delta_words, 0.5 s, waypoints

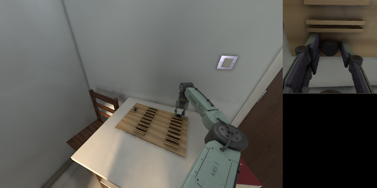R 301 524 570, 0 100 1, -91 -1 42, 36. Base. Camera 550, 0 50 87, 100 0 0

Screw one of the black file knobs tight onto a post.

R down 3 tipaway 0 close 36 B500500500
